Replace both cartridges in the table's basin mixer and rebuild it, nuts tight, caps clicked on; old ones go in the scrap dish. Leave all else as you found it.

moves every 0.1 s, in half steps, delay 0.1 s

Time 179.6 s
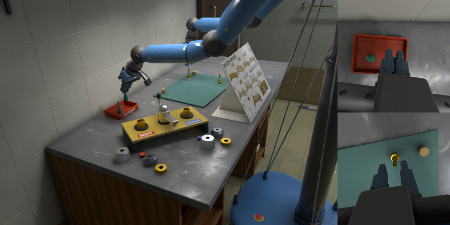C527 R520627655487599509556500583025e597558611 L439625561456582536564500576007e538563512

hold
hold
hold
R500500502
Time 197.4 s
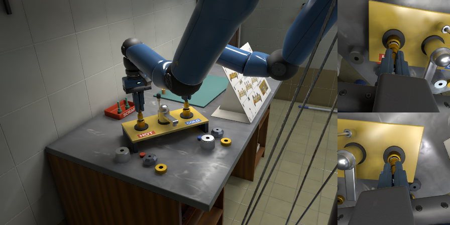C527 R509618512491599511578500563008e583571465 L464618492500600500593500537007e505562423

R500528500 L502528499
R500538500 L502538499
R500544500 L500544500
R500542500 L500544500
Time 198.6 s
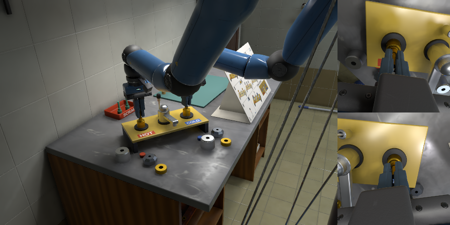C527 R509623512491599511578500563008e583571465 L464624492500600500593500537007e505562423

R500500500500500500540 L500502500500498500540
R500500500500500500540 L502502499500500500540
R500500500500500500540 L502502499500500500540
R500500500500500500540 L502502499500500500540
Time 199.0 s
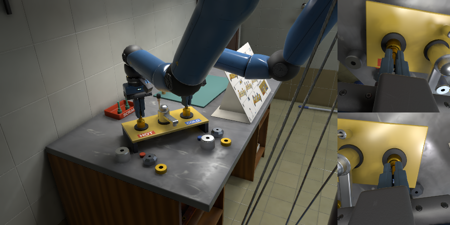C527 R509623512490599511578500563013e583571464 L465624492500600500593500538014e505562423

R500500500500500500532 L500498500500500500531
hold
hold
L500500500
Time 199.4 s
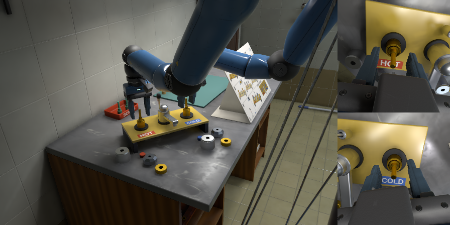C527 R509623512490599511578500563048e583571464 L465624492500600500593500538052e505562423

hold
R502496499 L500498500
R502484499499496498500 L500484500500492500500
R502470499496490498500 L500470500500486500500
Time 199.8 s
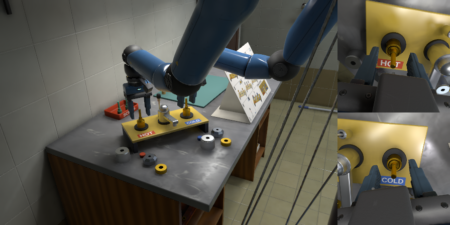C527 R510623512490599511577500563052e584571464 L465623492500600500592500538052e505562423

R500456500496488498500 L500458500500482500500
R502452496495490496500 L502452496500480500500
R514462485497490495500 L507458484500482500500
R529478471498488497500 L512474470500482500500
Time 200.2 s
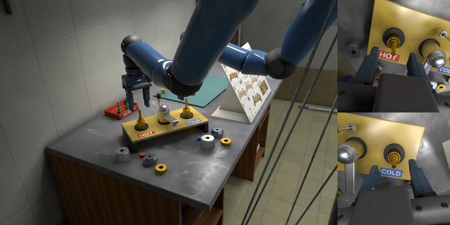C527 R510613512492599508572500569052e582570466 L465614492500600500586500551052e505562423

R549504453496488498500 L521496446500482500500
R563526437495490496500 L531514426500482500500
R572544432497490495500 L535530414500482500500
R572550432498490497500 L534538412500482500500
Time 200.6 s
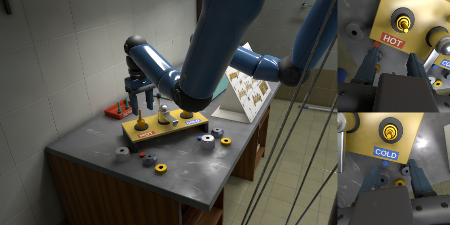C527 R523617499495600504565500576052e594576457 L471615476500600500577500563052e512571409

R568556434498490497500 L534544415499482498500
R565560436495488496500 L533546418499482498500
R563562442495488496500 L531550419498482501500
R558560445497490495500 L531552422498482501500
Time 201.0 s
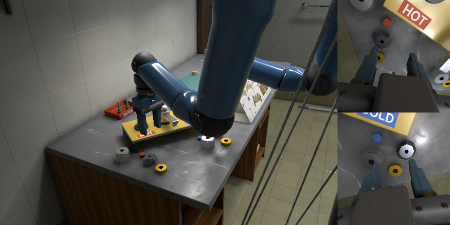C527 R536629486497600502559500581052e607579450 L477624460500600500569500572052e520576396

R543552459498490497500 L531554426500482500500
R527540475498490497500 L528552433500482500500
R512522488 L518544452500482500500
R502506496499498498500 L509536472500482500500
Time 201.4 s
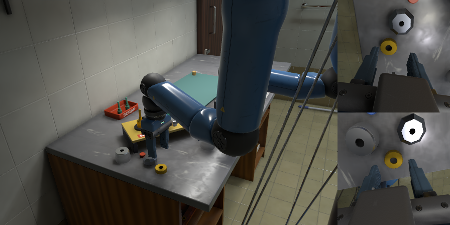C527 R545639478500600501553500585052e617579445 L484635445500600500558500581052e529579381

L505520488
R499500503 L502506496
L500500500500500500500
hold
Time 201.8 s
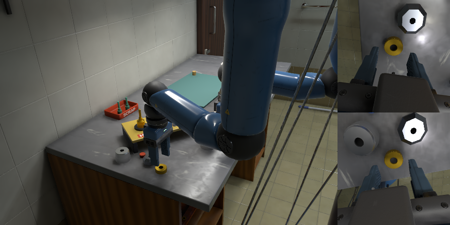C527 R545639479500600500553500585052e617579444 L484639442500600500553500585052e532579377

R500504500 L500502500
R499524498 L500524500
R499546498 L500546500
R500550500 L500550500
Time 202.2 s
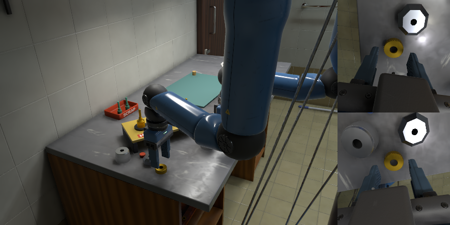C527 R545643478500600500553500585052e617579445 L484643442500600500553500585052e532579378

R500540500 L500540500
R500520500 L500522500
R502506499
hold
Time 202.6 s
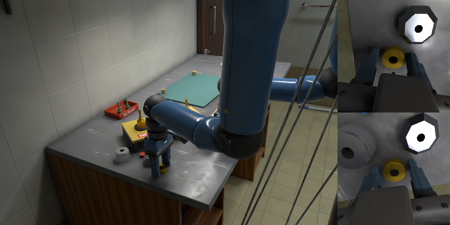C527 R545650478500600500553500585052e616579445 L484650442500600500553500585052e531579378

hold
R500498500500500500460 L500500500500498500460
R500498500500500500460 L500500500500498500460
R500500500500500500460 L500500500500500500460
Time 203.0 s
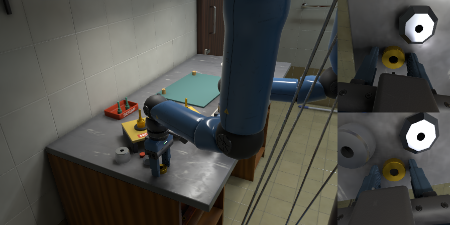C527 R545650478500600500553500585052e616579445 L484650442500600500552500585052e531579378

R500500500
R500500500500500500460 L502500499500500500460
R500498500500500500462
R500496500 L500494500
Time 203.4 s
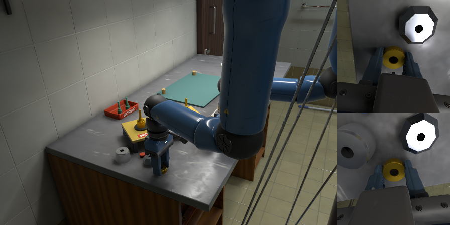C527 R545650478500600500553500585038e616579445 L484650442500600500552500585038e531579378

R500484500 L500470500
R500468500500498500500 L499442503500498500500
R500454500500486500500 L495424512500486500500
R500444500500472500500 L491418524500474500500
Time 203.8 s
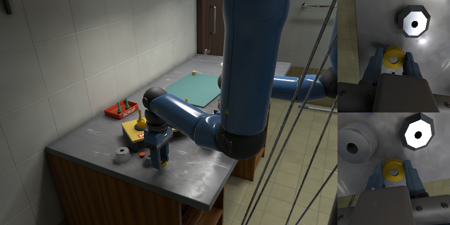C527 R545644478500600500549500587038e617579444 L484639443500600500548500587037e531579378

R492434507500466500500 L484422540499468498500
R484428516500468500500 L477432555499468498500
R472430528499468498500 L472442567500468500500
R461438537499466498500 L471450573500468500500
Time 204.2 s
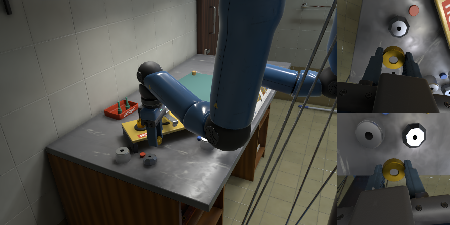C527 R543630481499600500529500596038e615579445 L480625452500600500529500596037e526578386

R454446543500466500500 L468454577500468500500
R449452548500468500500 L468460579500468500500
R446458550500468500500 L469466581500466500500
R445464553500466500500 L467470582500466500500
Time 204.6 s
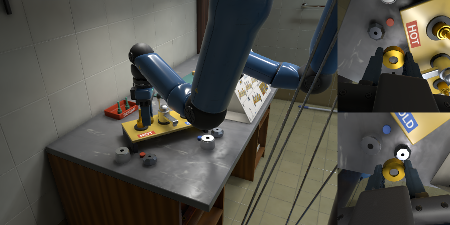C527 R532619491500600500504500600038e602578452 L473616470500600500504500600037e516574401

R444470554501466502500 L468476584501468502500
R440474556501468502500 L467482582503468501500
R440478556502468499500 L474496566503468501500
R442484555503466501500 L482506548501470502500
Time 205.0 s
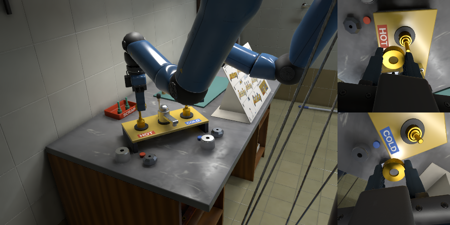C527 R519613503500600500478500598038e588573462 L466612487500600500479500598037e507566418

R452498545501466502500 L491508524500482500500
R467508531500470500500
R484506516500482500500
R496500505501494502500
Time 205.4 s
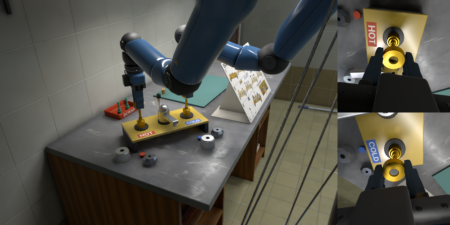C527 R510613512500600500456501590038e577567469 L464613492500600500468500595037e505562424

hold
hold
R500498500500460500500 L500498500500458500500
R500500500500418500500 L500498500500414500500
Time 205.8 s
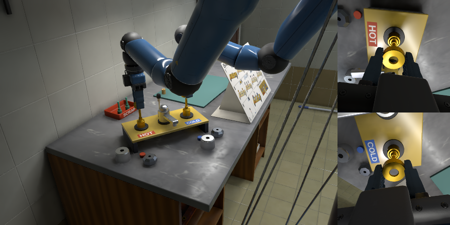C527 R510613512500600500445500583038e577567470 L464613492500600500457500590037e505562423

R500500500500404500500 L500498500500400500500
R502498499500404500500 L500500500501404502500
R502498499500404500500 L500510500501428502500
R502500499500408500500 L502520499500454500500
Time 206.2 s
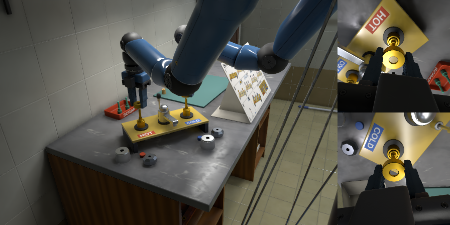C527 R510613512500600500403500525038e577567470 L464614492500600500410500544037e505562423

R499510498500430500500 L502532499500466500500
R499520498500456500500 L500540500500468500500
R500532500500466500500 L500544500500468500500
R500540500501468502500 L500540500500468500500
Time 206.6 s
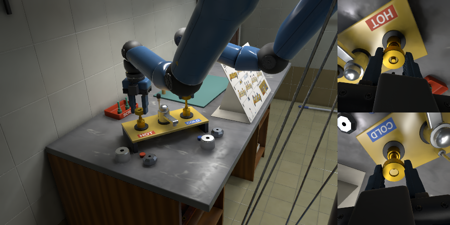C527 R510616512500600499401500488038e577567470 L464621492500600500403500522037e505562423

R500544500501468502500 L500528500500470500500
R500540500500468500500 L500516500501470502500
R500528500500470500500 L500510500501468502500
R500516500501470502500 L501510497500468500500
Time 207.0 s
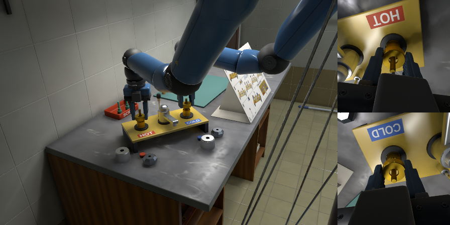C527 R510626512500600499407500464038e577567469 L464627492500600500400500498037e505562423

R502510499501468502500 L500508500500468500500
R502510499500468500500 L500508500500470500500
R500510500500468500500 L500504500500482500500
R500508500500472500500 L500502500
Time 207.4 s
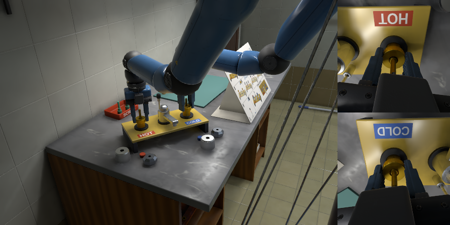C527 R509628512499600500420500440038e577567469 L464629492500600500402500478038e505561424

R502506499499482498500
hold
R502502499500494500500
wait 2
R500502500500538500500 L500502500500536500500
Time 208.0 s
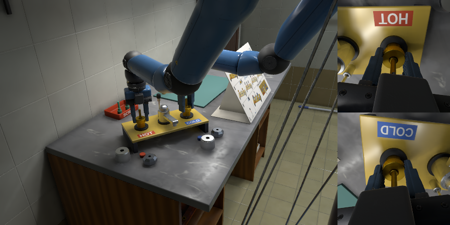C527 R510629512500600500423500436038e577567469 L464629492500600500402500478037e505561424

R500502500500580500500 L500502500500580500500
R500502500500600500500 L500502500500600500500
R500502500500604500500 L500502500500602500500
R500502500500606500500 L500502500500604500500
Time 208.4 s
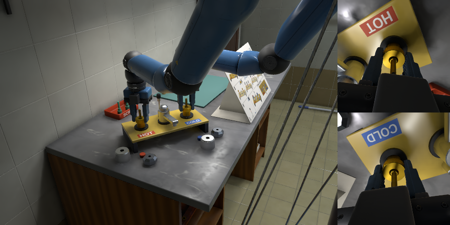C527 R510629512500600500401500487038e577567469 L464629492500600500406500534037e505562424

R499502498500606500500 L500502500500604500500
R499502498500604500500 L500502500500604500500
R499502498498604501500 L500502500500604500500
R499502498498604501500 L500502500500602500500
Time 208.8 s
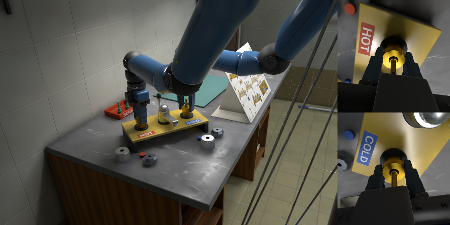C527 R510629512500600500420500560038e577567469 L464629492500600500458500591037e505562423

R499502498498606501500 L500502500500602500500
R499502498498606501500 L500502500500604500500
R500502500498604501500 L500500500500604500500
R500502500498604501500 L500500500500604500500
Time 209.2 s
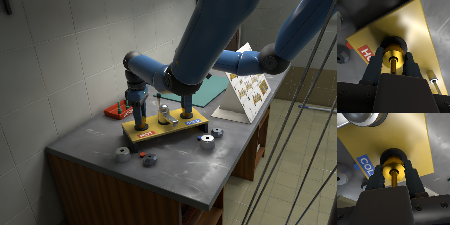C527 R510629512500600500495500600038e577567469 L464629492500600500542500591037e505562423

R498502501498606501500 L500500500498602501500
R498502501498606501500 L500500500498602501500
R498502501500604500500 L500500500500602500500
R498500501500604500500 L500500500498602501500
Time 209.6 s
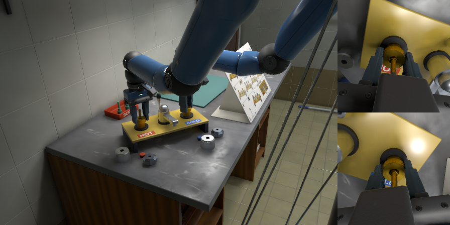C527 R510629512500600500559500581038e577567469 L464629492500600500590500544037e505562423

R498500501499606503500 L500500500498604501500
R498500501501604502500 L500500500498604501500
R498500501500604500500 L500500500498602501500
R500500500501604502500 L500500500500602500500
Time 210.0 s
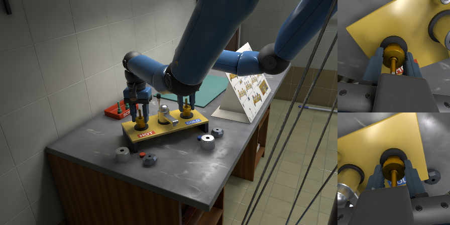C527 R510629512500600500599500516038e577567469 L464629492500600500595500468037e505562423

R500500500501602502500 L500500500500602500500
R500500500500602500500 L500500500498602501500
R500500500500602500500 L500500500500604500500
R500500500501602502500 L500500500500604500500
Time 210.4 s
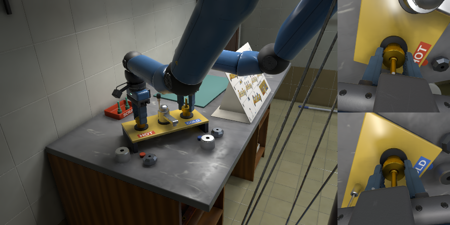C527 R510629512500600500575500434038e577567469 L464629492500600500537500407037e505562423

R500500500500602500500 L500500500500602500500
R500500500500604500500 L500500500500602500500
R500500500500602500500 L500500500500602500500
R500500500500602500500 L500500500500602500500
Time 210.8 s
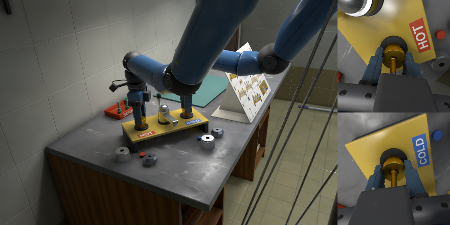C527 R510629512500600500517500401038e577567469 L464629492500600500470500404037e505562423

R500500500500596500500 L500500500500596500500
R500500500500560500500 L500500500500560500500
L500500500500522500500
R502500499500504500500
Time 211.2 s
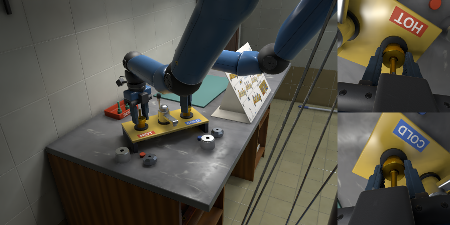C527 R510629512500600500463500407038e577567469 L464629492500600500424500434037e505562423

hold
hold
R500500500500498500510 L500500500500498500510
hold
L500500500500500500500
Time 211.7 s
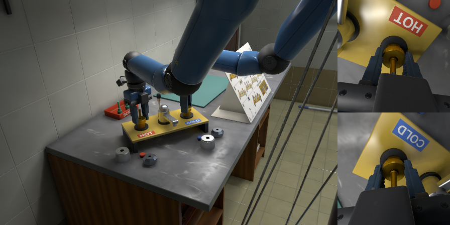C527 R510629512500600500463500407038e577567469 L464629492500600500424500435037e505562423

hold
hold
hold
R502498499500494500500 L500498500500492500500
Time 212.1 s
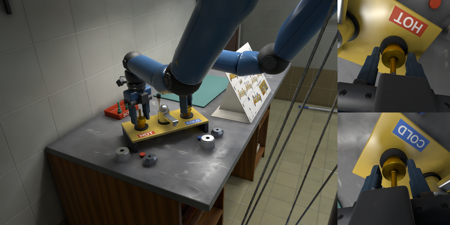C527 R509629512500600500463500407048e577567469 L464629492500600500424500435047e505562423

R502498499500458500500 L500498500500456500500
R500500500500418500500 L502500499500418500500
R500500500500398500500 L502500499500400500500
R500500500500396500500 L500500500500396500500
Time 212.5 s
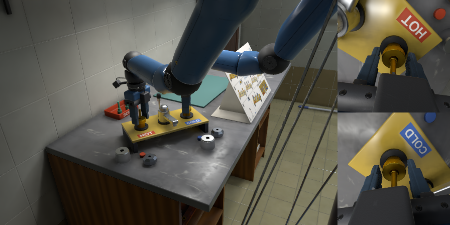C527 R510629512500600500503500400048e577567469 L464629492500600500457500410047e505562423

R500500500500396500500 L500498500500396500500
R500498500501396502500 L500498500500396500500
R500498500501396502500 L500500500500396500500
R502500499500396500500 L500500500500396500500
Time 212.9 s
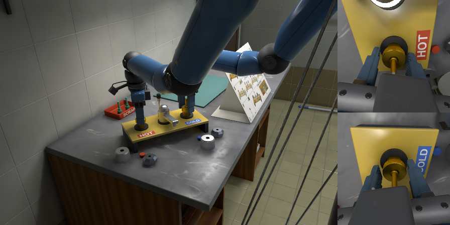C527 R510629512500600500566500425048e577567469 L464629492500600500525500403047e505562423

R500500500500396500500 L500500500500396500500
R500500500500396500500 L500500500500396500500
R500500500500396500500 L502500499500396500500
R500500500500396500500 L502498499500396500500
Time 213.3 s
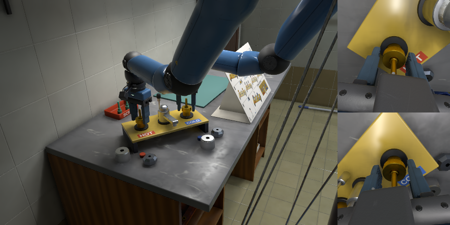C527 R510629512500600500600500504048e577567469 L464629492500600500591500458047e505562423

R500498500500396500500 L500498500500396500500
R502498499502396499500 L500500500500396500500
R500498500502396499500 L500500500500396500500
R499500498500396500500 L500500500500396500500
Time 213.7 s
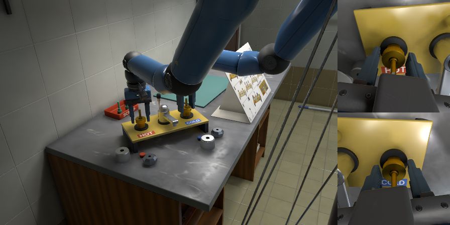C527 R510629512500600500567500574048e577567469 L464629492500600500594500535047e505562423

R500500500500396500500 L500498500500396500500
R502500499500396500500 L500498500500396500500
R500500500500394500500 L502498499500394500500
R500500500500396500500 L502500499500396500500
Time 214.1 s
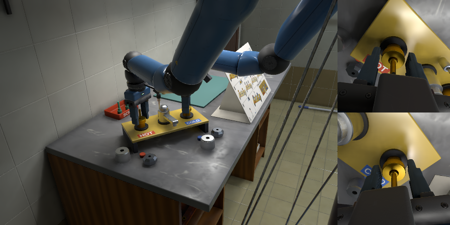C527 R510629512500600500495500600048e577567469 L464629492500600500541500591047e505562424

R500498500500396500500 L500500500500396500500
R500498500500396500500 L499500498500396500500
R500498500500396500500 L499500498500396500500
R502500499500396500500 L500500500500396500500
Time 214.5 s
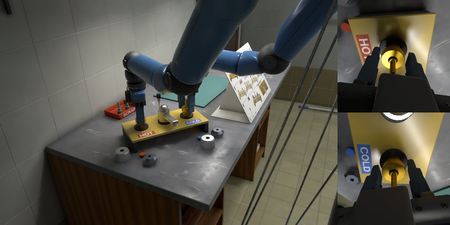C527 R510629512500600500432500574048e577567469 L464629492500600500474500596047e505561424

R502500499500396500500 L500498500501396502500
R500500500501396502500 L502498499501396502500
R500498500501396502500 L502500499500396500500
R500500500500396500500 L500500500500396500500
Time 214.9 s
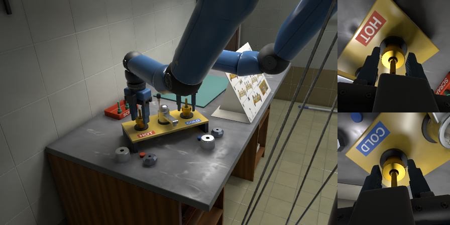C527 R510629512500600500400500494048e577567469 L464629492500600500409500540047e505562423

R500500500500396500500 L500500500500396500500
R500500500500402500500 L500500500500402500500
R502500499500440500500 L500498500500440500500
R500498500500480500500 L500498500500480500500
